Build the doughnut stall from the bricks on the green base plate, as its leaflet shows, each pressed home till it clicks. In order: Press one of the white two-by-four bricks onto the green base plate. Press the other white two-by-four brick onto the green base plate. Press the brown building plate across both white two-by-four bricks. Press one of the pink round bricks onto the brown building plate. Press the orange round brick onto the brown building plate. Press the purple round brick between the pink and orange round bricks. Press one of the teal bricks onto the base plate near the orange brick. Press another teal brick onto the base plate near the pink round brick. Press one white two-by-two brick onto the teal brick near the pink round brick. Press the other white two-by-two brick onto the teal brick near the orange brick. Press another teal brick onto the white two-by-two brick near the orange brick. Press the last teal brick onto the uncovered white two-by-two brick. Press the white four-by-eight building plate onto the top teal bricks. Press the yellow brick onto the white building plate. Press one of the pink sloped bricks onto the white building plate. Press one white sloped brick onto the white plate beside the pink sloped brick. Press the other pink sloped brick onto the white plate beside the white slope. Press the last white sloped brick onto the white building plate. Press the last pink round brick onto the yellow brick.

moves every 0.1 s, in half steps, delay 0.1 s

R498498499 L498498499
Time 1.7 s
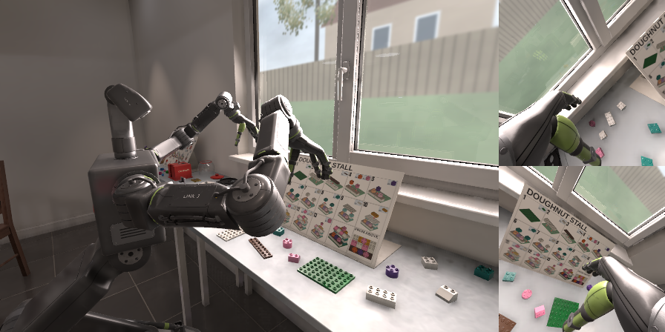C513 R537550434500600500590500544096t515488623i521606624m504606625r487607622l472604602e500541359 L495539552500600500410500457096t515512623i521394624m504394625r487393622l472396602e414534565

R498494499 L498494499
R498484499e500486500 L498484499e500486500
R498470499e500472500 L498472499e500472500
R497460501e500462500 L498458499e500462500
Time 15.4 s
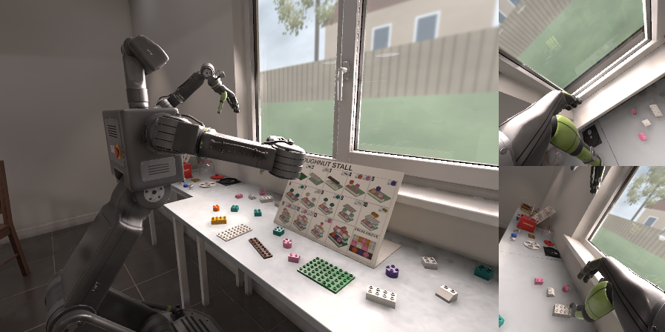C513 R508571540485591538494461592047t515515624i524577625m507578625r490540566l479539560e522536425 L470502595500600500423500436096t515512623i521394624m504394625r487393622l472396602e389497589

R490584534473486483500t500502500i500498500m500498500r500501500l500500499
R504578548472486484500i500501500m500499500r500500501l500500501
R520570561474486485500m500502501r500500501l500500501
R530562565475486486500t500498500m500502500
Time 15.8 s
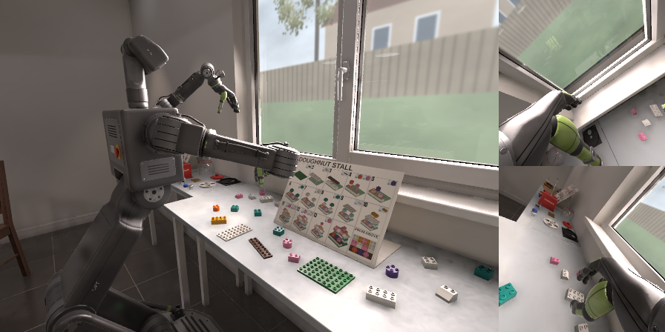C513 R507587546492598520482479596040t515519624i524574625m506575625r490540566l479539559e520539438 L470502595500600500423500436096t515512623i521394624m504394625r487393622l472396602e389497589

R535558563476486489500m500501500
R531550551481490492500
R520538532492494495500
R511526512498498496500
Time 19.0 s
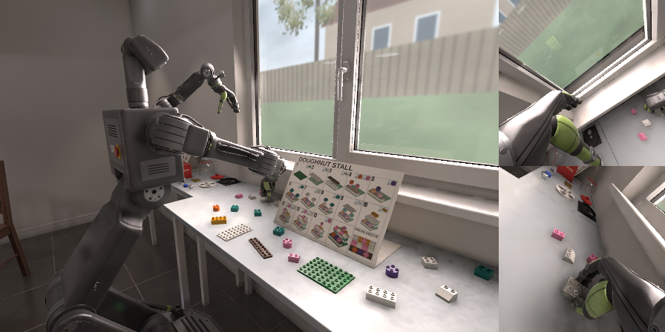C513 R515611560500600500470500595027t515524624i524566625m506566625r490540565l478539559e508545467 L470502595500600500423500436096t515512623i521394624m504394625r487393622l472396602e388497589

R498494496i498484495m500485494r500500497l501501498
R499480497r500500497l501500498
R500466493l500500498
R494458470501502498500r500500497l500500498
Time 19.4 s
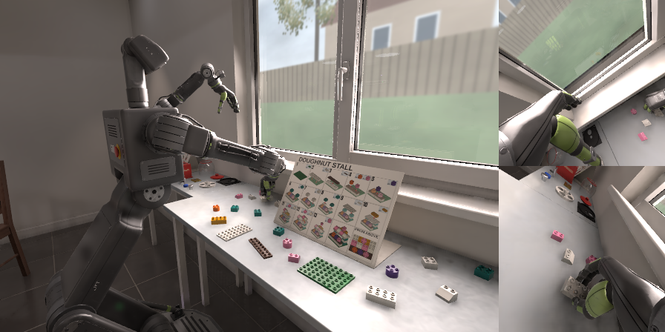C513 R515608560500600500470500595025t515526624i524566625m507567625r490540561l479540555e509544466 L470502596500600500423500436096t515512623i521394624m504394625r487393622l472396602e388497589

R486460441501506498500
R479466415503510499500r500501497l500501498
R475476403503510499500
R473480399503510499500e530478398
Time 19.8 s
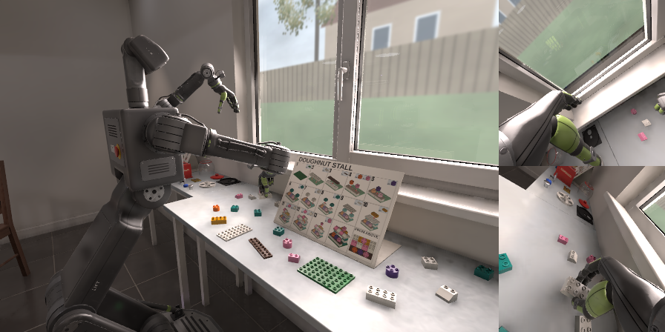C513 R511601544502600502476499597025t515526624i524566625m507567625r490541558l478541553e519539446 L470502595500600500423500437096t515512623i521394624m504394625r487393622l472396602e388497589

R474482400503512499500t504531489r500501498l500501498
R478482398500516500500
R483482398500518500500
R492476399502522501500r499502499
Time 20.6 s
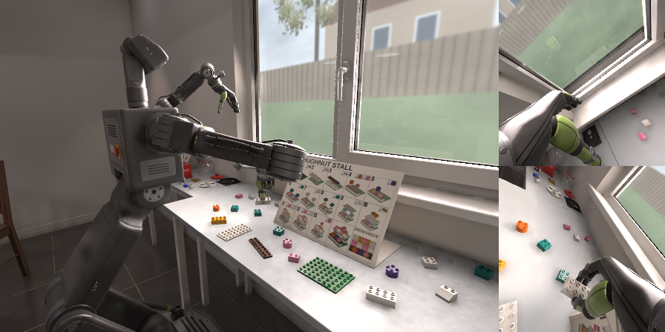C513 R509591503503600503506496600026t515526624i524566625m507566625r490543556l478542551e519532406 L470502595500600500423500436096t515512623i521394624m504394625r487393622l472396602e388497589

R537484410497526505500
R530498424496518502500
R521512442496512502500
R512518467
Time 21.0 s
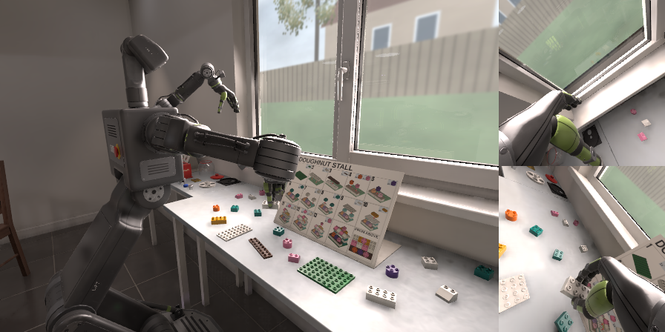C513 R516590486501600501524499597026t515526624i524566625m507566625r490543556l478542551e513527388 L470502595500600500423500436096t515512623i521394624m504394625r487393622l472396602e388497589

R504518486497502501500
R499510497
hold
hold
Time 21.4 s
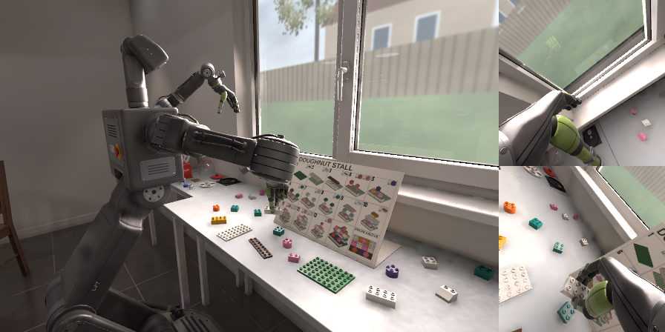C513 R518593483500600500525500597026t515526624i524566625m507566625r490543556l478542551e511526385 L470502595500600500423500436096t515512623i521394624m504394625r487393622l472396602e389497589

hold
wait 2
R498498503
hold
hold
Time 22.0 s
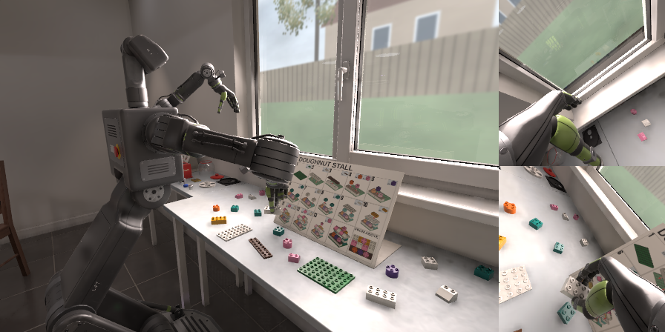C513 R518593483500600500525500597026t515526624i524566625m507566625r490543556l478542551e511527385 L470502595500600500423500436096t515512623i521394624m504394625r487393622l472396602e389497589

hold
B500499496
B501494483
B501488465
B501483449
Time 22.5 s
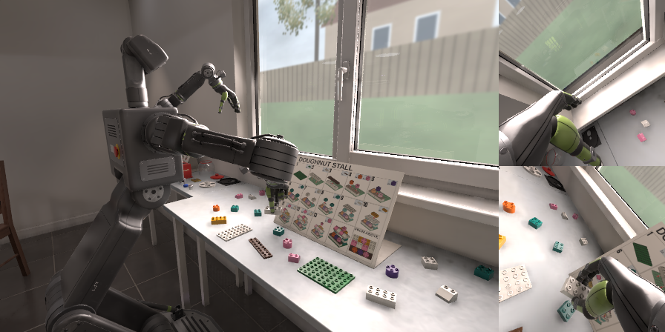C513 R518593481500600499527501596026t515526624i524566625m507566625r490543556l478542551e510527383 L473502594501600499422500438096t515512623i521394624m504394625r487393622l472396602e392497589

R504502493502502501500 B501480440
R501500494 B502478436
B502479439
B501483448
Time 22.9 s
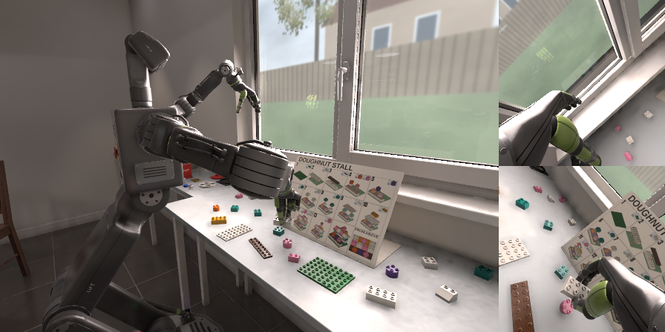C513 R526593454500600500544500590026t515526624i524566625m507566625r490543556l478542551e500527359 L500502573500600500412500452096t515512623i521394624m504394625r487393622l472396602e419497582

B501488463
B500494481
hold
hold
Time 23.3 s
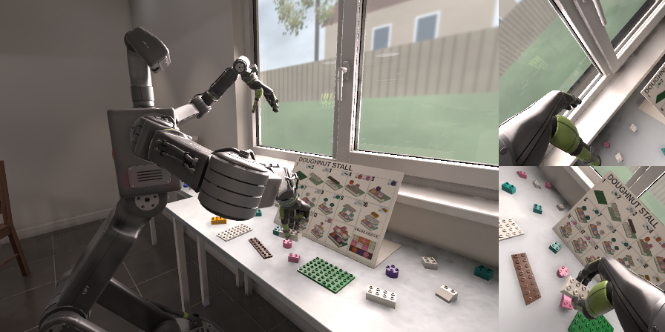C513 R527593435500600500554500584026t515526624i524566625m507566625r490543556l478542551e491527344 L516502556500600500407500463096t515512623i521394624m504394625r487393622l472396602e436497576

hold
hold
hold
hold
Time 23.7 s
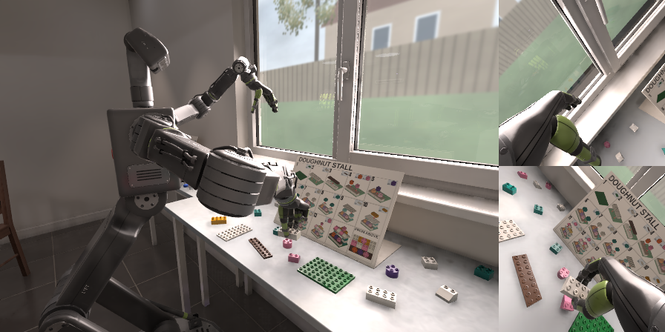C513 R527593436500600500554500584026t515526624i524566625m507566625r490543556l478542551e491527345 L515503557500600499407500463096t515512623i521394624m504394625r487393622l472396602e436497576

hold
hold
R498494501
R500482500
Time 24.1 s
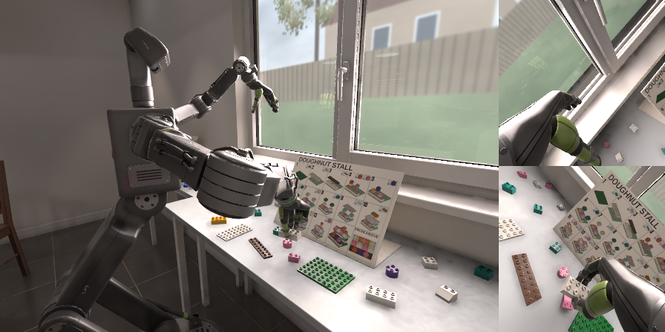C513 R527593436500600500554500584026t515526624i524566625m507566625r490543556l478542551e491527344 L515502557500600500407500463096t515512623i521394624m504394625r487393622l472396602e436497576

R507470496500504500500
R529480485500512500500
R551500474500520500500
R565522468500524500500
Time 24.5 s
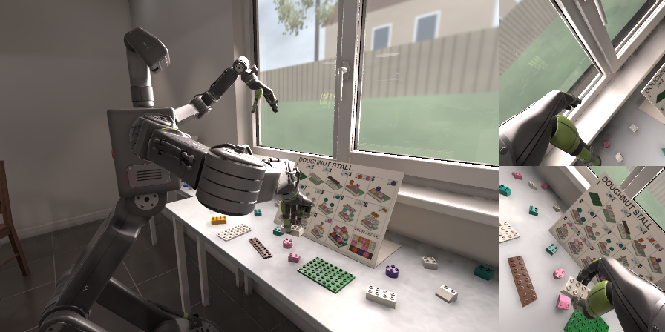C513 R530589434500600500558500582026t515526624i524566625m507566625r490543556l478542551e491525344 L515502557500600500407500463096t515512623i521394624m504394625r487393622l472396602e436497576

R567536467501524498500
R567544469501524498500t505531488
R560548471498524499500
R541546478499516498500
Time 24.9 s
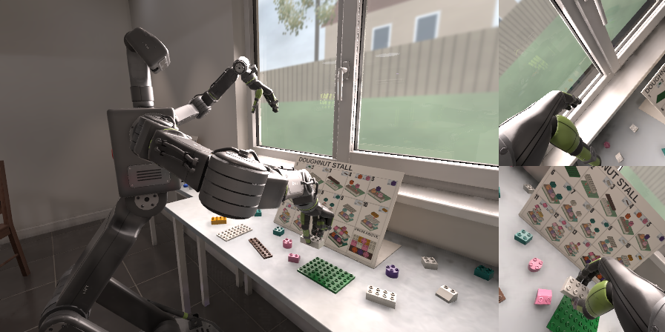C513 R545597427499600500571500570026t516526624i524566625m507566625r490543556l478542551e492528345 L516502557500600500407500463096t515512623i521394624m504394625r487393622l472396602e436497576

R518540488501508498500
R505526495
R500512500
hold
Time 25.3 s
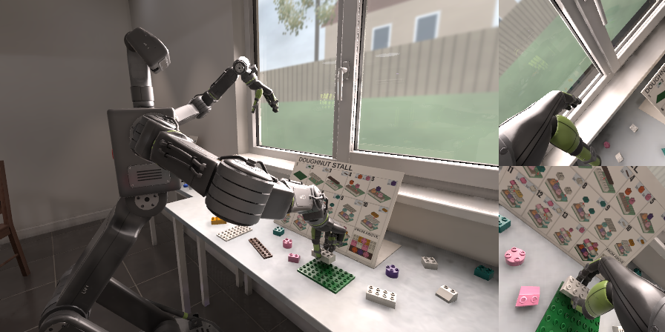C513 R551606424500600500577500564025t517526624i524567625m507566625r490543556l478542551e494531348 L515502557500600500407500463096t515512623i521394624m504394625r487393622l472396602e436497576

R498500501
hold
hold
hold
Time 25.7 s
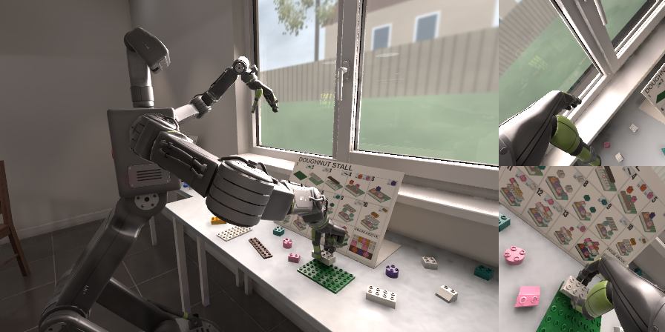C513 R551606424500600500577500564025t517526624i524567625m507566625r490543556l478542551e494532348 L515502557500600500407500463096t515512623i521394624m504394625r487393622l472396602e436497576

R496504499500496500500
R497510497500494500500t502531488
R496512499500494500500
R498508499
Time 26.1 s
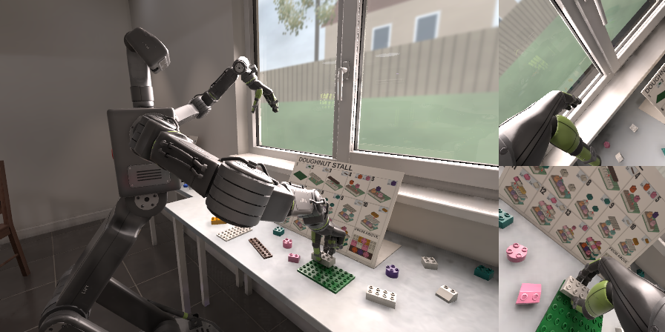C513 R551609424500600500575500567025t516526624i524567625m507566625r490543556l478542551e494532348 L515502557500600500407500463096t515512623i521394624m504394625r487393622l472396602e436497576

R501504502
R501504504
R497504503
R491504502
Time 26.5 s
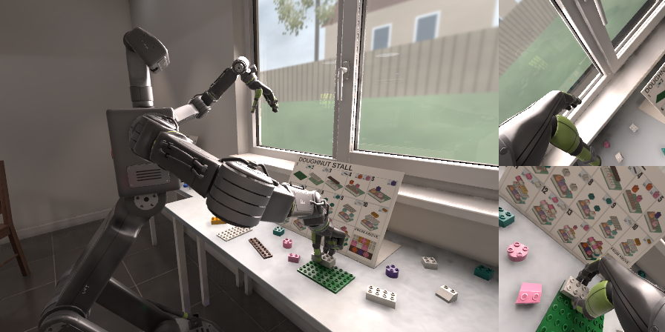C513 R551609425500600500574500567025t515526624i524566625m507566625r490543556l478542551e494532349 L515502557500600500407500463096t515512623i521394624m504394625r487393622l472396602e436497576

R491504495
R492504492
R498504491
R504504493
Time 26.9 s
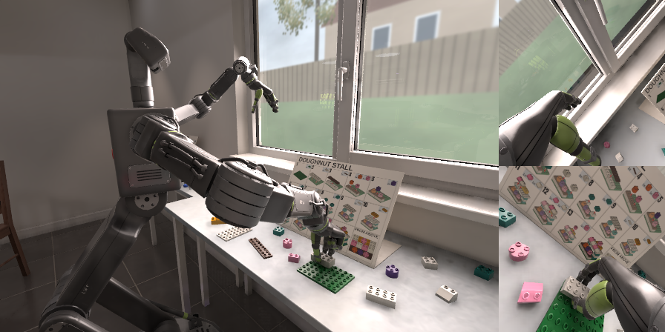C513 R550609424500600500574500567025t515526624i524567625m507567625r490543556l478542551e494532348 L515503557500600500407500463096t515512623i521394624m504394625r487393622l472396602e436497576

R501512496
R497520497498502501500
R493528496
R493534494497500503500
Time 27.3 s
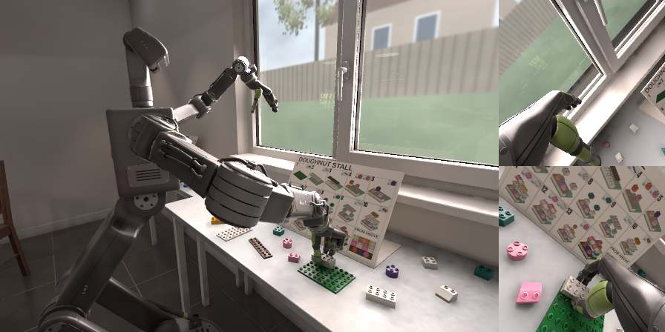C513 R551609424500600500575500566025t515526624i524566625m507566624r490543556l478542551e494533348 L515502557500600500407500463096t515512623i521394624m504394625r487393622l472396602e436497576

R492536492496500505500
R492536492
hold
hold
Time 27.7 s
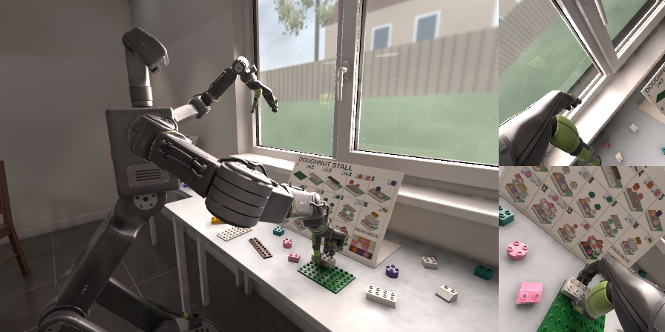C513 R551610424500600500575500566025t515525624i524565625m507565624r490543556l478542551e494533349 L515502557500600500407500463096t515512623i521394624m504394625r487393622l472396602e436497576

hold
R495514495498500501500
R496498499500500500500
R500492500
R500490500
